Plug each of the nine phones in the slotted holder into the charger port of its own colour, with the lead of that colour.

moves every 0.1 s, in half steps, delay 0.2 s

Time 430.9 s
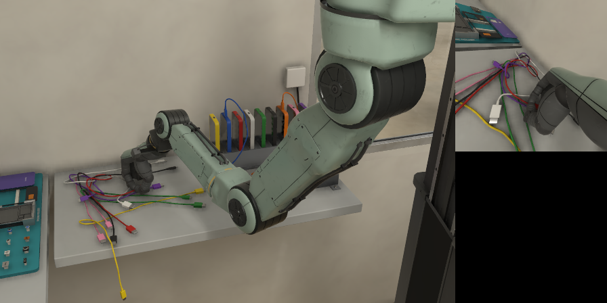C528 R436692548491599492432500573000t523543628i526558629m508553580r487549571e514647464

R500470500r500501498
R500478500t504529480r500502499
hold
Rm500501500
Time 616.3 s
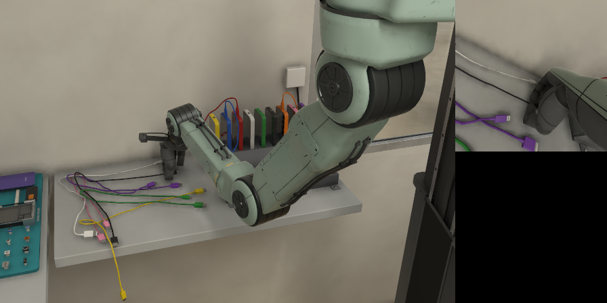C528 R455692569488599498483500599000t522541628i524569630m508552589r486549580e516645468

Rt500504500i501496500
Rt500504500
Rt500503500i500496499
Rt500504500i500496499
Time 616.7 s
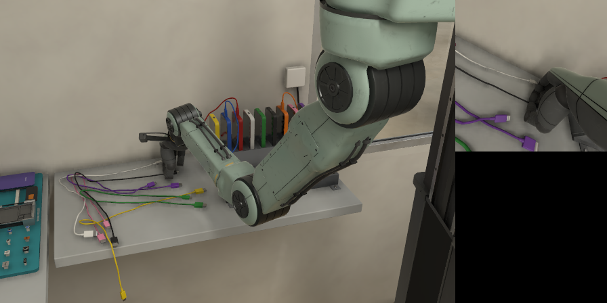C528 R455692569488599498483500599000t522546628i525564630m508552589r486549580e516645468

Ri500495499
Rt501505497i501494497r500500499
Rt503517490i504483489m500500497r500500497
Rt505527481i506475480m500500496r500500496
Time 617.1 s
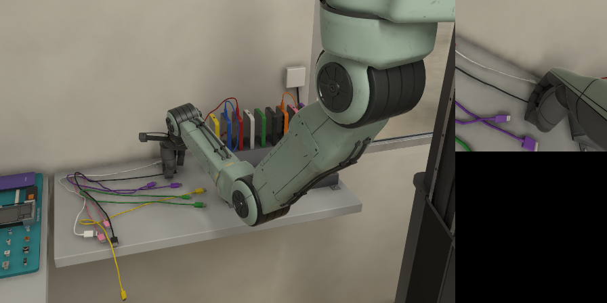C528 R455692569488599498483500599000t522547629i525563631m508552589r486549580e516645468

Rt506530478i507473477
Rt505529479m500500496r500500497
Rt505529479m500500496r500500497
Rm500500496r500500497
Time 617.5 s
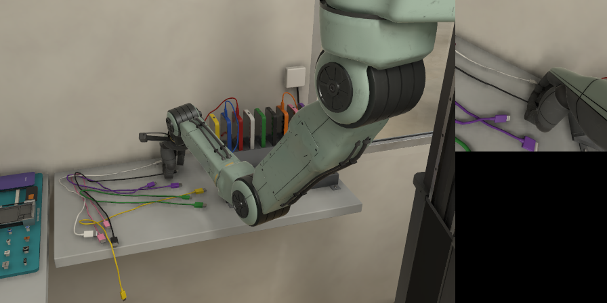C528 R455692569488599498483500599000t523548628i525562631m508552586r486549576e516645468

Rm500500496r500501497
Rm500500496r500501497
Rr500501497
Rm500500497r500501497
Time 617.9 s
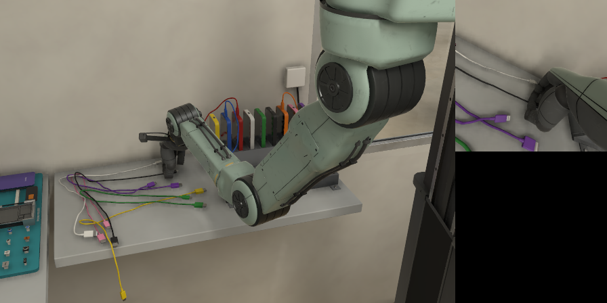C528 R455692569488599498483500599000t523548628i525562631m508553581r486549573e516645468

Rm500501497r500501497
R501502499
R501494499r500501498
R500482500r500501499
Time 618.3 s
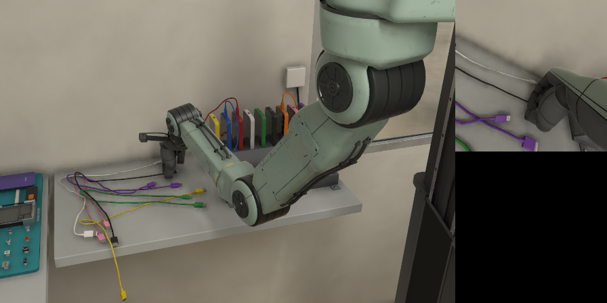C528 R455692569488599498483500599000t523548628i525562631m508553577r486550569e516645468

R500470500
R500472500t505528480i507474479
R500486500t504524484i506477483m500501498r500501499
Rt503521487i504480486m500501497r500501498
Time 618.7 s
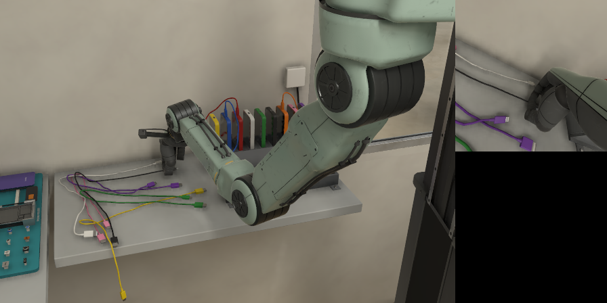C528 R455688569488599498483500599000t523548629i525562631m508554576r486551567e516645469

Rt503517490i504483489
Rt502515491i503486490m500500499
Rm500500501
Rm500500502r500500501
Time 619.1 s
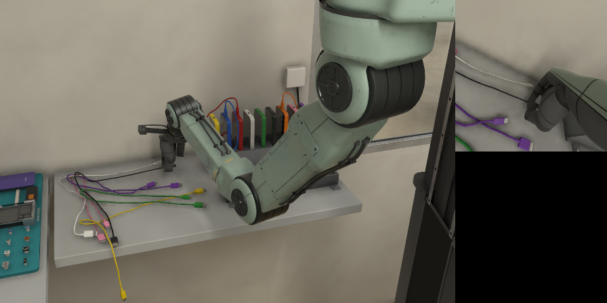C528 R455687569488599498483500599000t523548629i525562631m508555573r486552566e515645469

R500496497i503485490
R497490495501502496500
R495480488501508490500
R492468476501514487500
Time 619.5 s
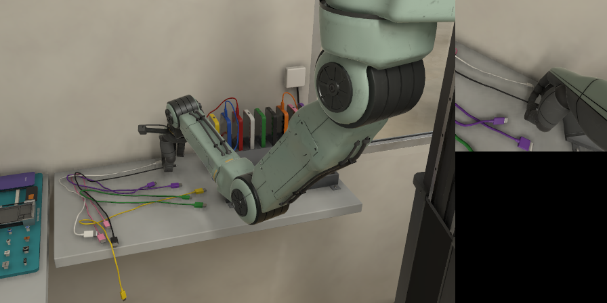C528 R455686569488599498483500599000t523548629i525562631m508555575r486552566e515645469

R488462462501520484500t502517490i503484489r500499501
R486462447500530482500t503519488i504481487
R483466432500538482500t504522485i505479484
R481476422499542486500t504525483i505477481
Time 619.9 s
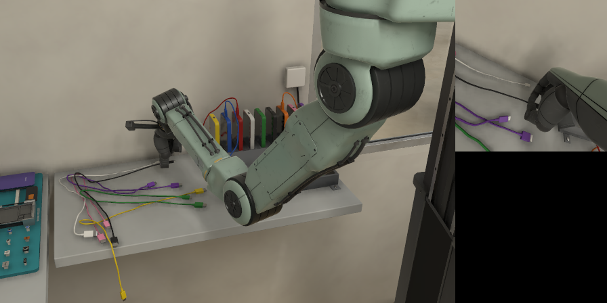C528 R454680564497600499494500600000t523548629i525562631m508555575r486552567e511644467

R477484418498546487500t505527480i506475478
R471492418498548490500t505530478i507473476
R467500420497546495500
R467510423499542499500
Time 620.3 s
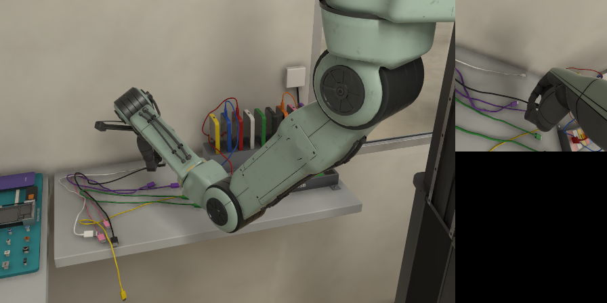C528 R450675548507600499525500597000t523548629i525562631m508555575r486551567e502643461

R465516428501536501500i507472476
R465522434502530504500
R470528444500524508500
R473534455502520510500
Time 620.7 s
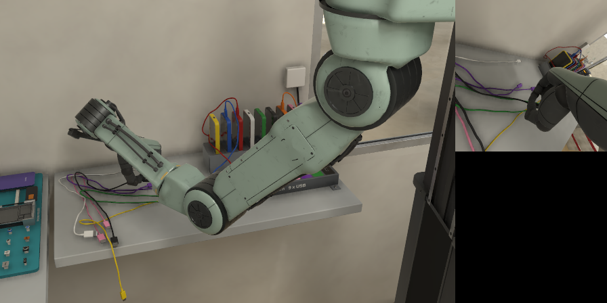C528 R443676531507600497554499584000t522549629i525562631m508555575r486551567e493640455

R480536466502516507500
R484532475499510504500
R492524485496508502500
R497516492
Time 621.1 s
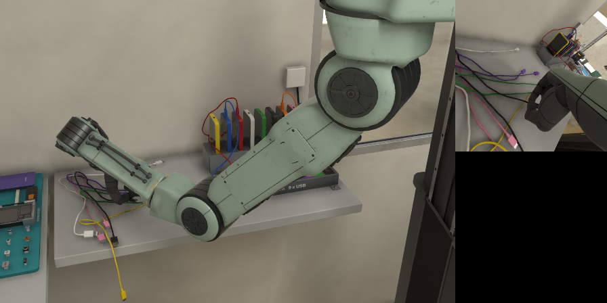C528 R436683520501600499567501574000t522549629i525562631m508555575r486551567e491640451

R498508496499502501500
R499504499
hold
hold
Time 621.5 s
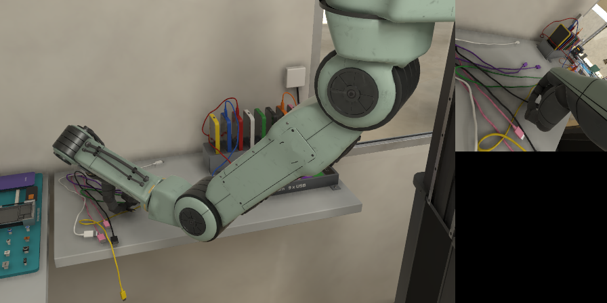C528 R435687518499600497570503571000t522549629i525562631m508555575r486551567e490640451

R503502503499500499500
R507504504498498496500
R512504508497498495500
R515504513495498493500
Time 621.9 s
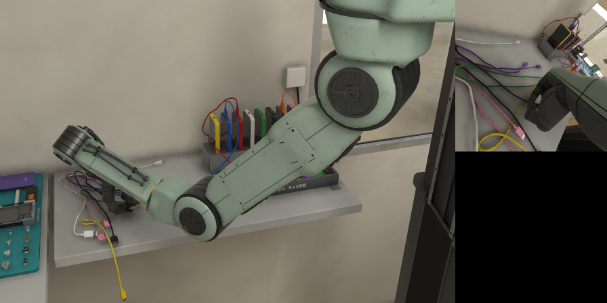C528 R435688518500600496570503571000t522549629i525562631m508555575r486551567e490640451

R518504519492498491500
R523504523491498489500
R526502525492496488500
R526502528492492488500
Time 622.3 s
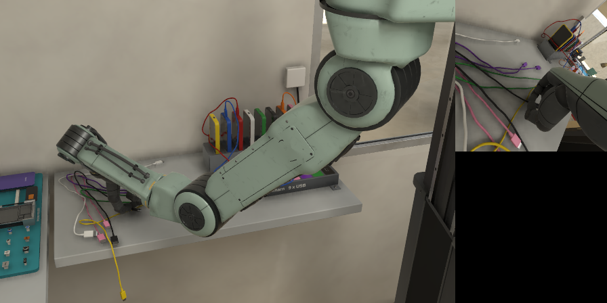C528 R439689521506600492569502572000t522549629i525562631m508555575r486551567e489638453

R523500528494490489500
R523500528494488492500
R522500530497484495500
R520500529498484496500
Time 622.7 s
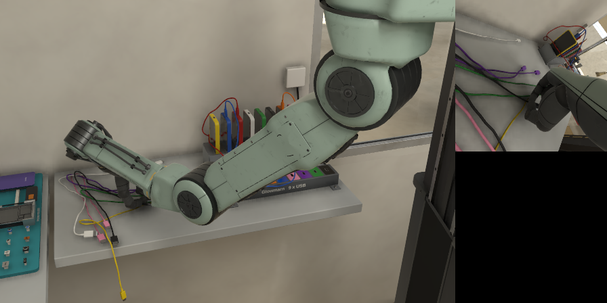C528 R445689526515598487565500576000t522549629i525562631m508555575r486551567e489636458

R517500523500486497500
R511500518501488499500
R508500512500490500500
R506500508500494500500
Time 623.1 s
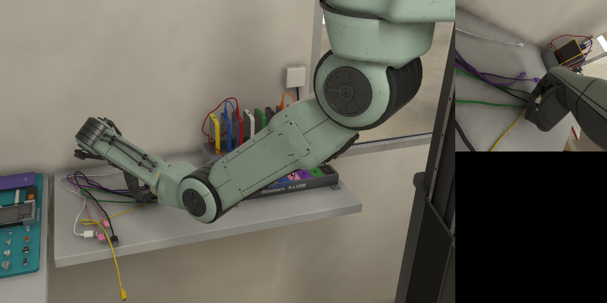C528 R449689533520597486556500583000t522549629i525562631m508555575r486551567e492637460

hold
hold
hold
hold
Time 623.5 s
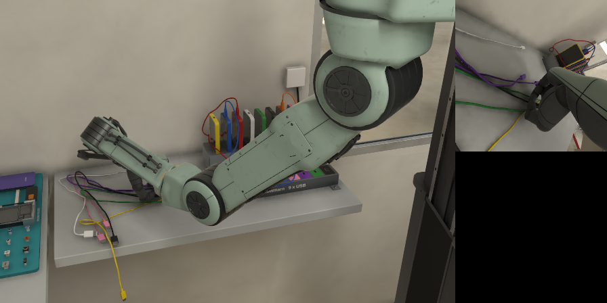C528 R451689535521597488552500585000t522549629i525562631m508555575r486551567e493638460

hold
hold
R503500503500498500500
R506500508500494500500
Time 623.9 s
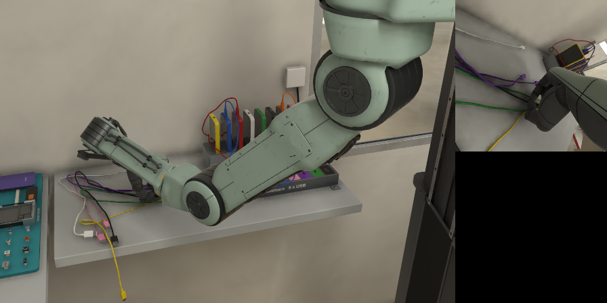C528 R450689535521597488552500585000t522549629i525562631m508555575r486551567e493638460

R509500514499490499500
R512498519499486499500
R514498526500482497500
R516498530500480497500
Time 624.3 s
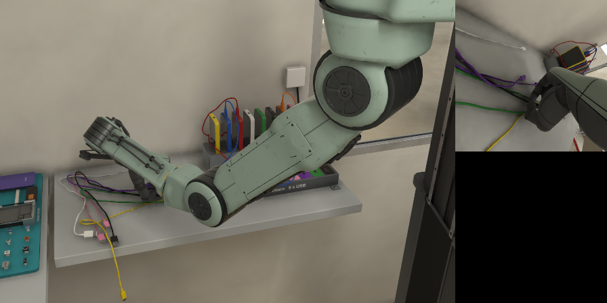C528 R452689536522597488548500588000t522549629i525562631m508555575r486551567e494639460

R518498534500480500500
R516498536500478500500
R515500535500476497500
R513500536501478499500
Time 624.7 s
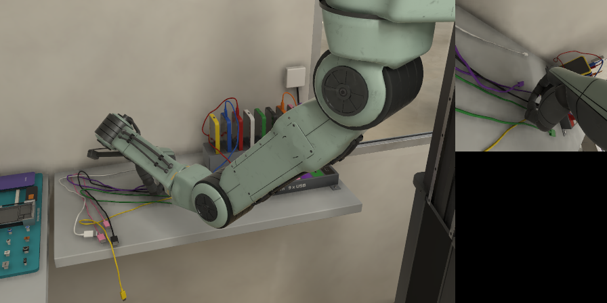C528 R455689543525596491535500594000t522549629i525562631m508555575r486551567e498640461

R511502536500478500500
R511502536500476500500
R508504536501476501500
R506504538500476503500
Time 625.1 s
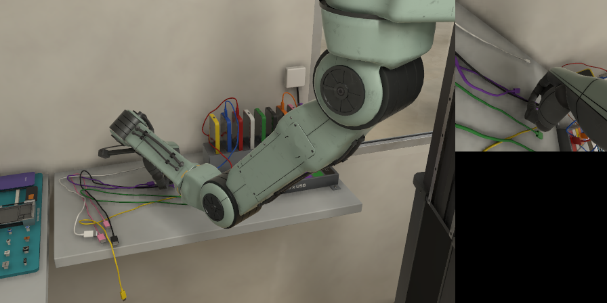C528 R458689552527596495518500598000t523549629i525562631m508555575r486551567e502641463

R502504537500476503500
R501504538502476504500
R498504538500476506500
R498504538499476507500
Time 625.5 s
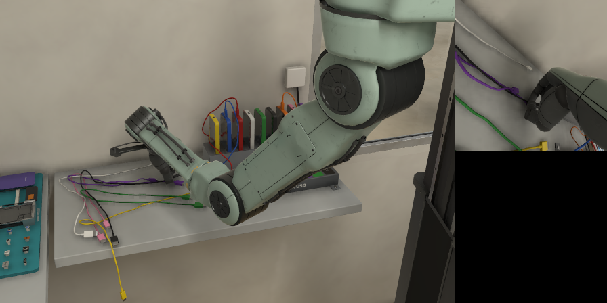C528 R460690560527596500499500600000t523549629i525562631m508555575r486551567e505642465

R497502537500476508500
R495502536500478508500
R493502532499482507500
R496500526499486507500
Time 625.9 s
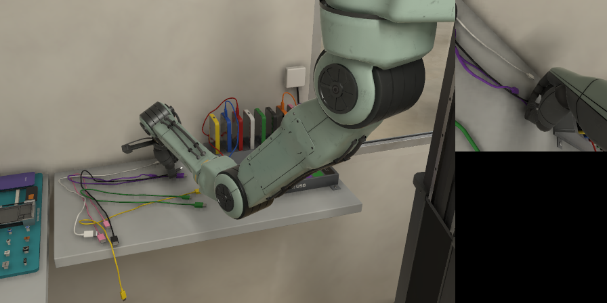C528 R459691569522597504480500598000t523549629i525562631m508555575r486551567e508641469

R498500517499490504500
R498500511500494503500t504526481i506475479r500501499
Rt504523485i505478483
Rt503519488i504481487m500500498r500501498
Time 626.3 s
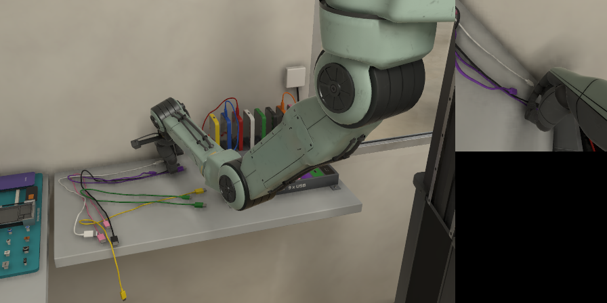C528 R458691575518598505469501595000t523549629i525562631m508555575r486551567e509639473

Rt502515491i503485490m500500499
Rt502515491r499500500
Rm500500501r500500501
hold
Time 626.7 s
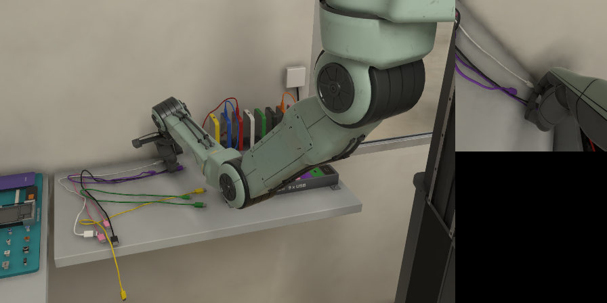C528 R457691576517598506468500595000t523548629i525562631m508555574r486552566e509638474

Rm500500501
R500500500501500501500
R500498500503500503500
R501496501504498504500r500499501
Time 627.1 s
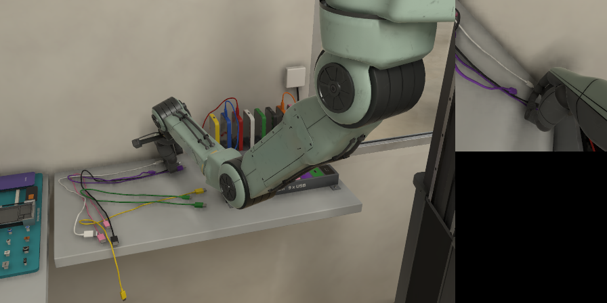C528 R457691576517598506468500595000t523548629i525562631m508555575r486552567e509638474

R500492503506496508500
R499492504508494515500
R499494507508494518500
R499498510507492519500t502517490i503484489m500500501
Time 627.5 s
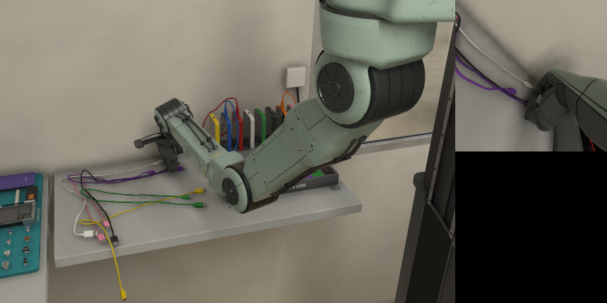C528 R457690576513599509467496594000t523548629i525562631m508555575r486552567e511641472

R498502509507490519500t502515491i503485490
R498504509505490518500t503518488i504482487
R498506506502492515500t502515491i503485490
R500506506501494511500
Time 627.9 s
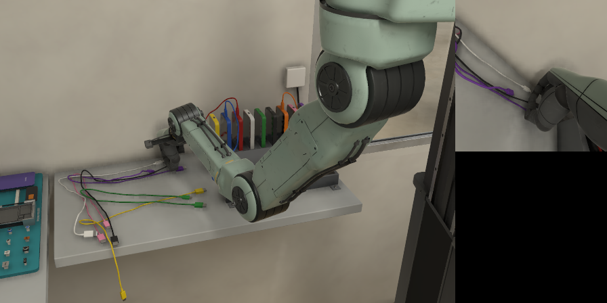C528 R456690578498599515462485591000t523548629i525562632m508555576r486552568e516644470

R500506503499496507500
R500504500499498504500
hold
hold
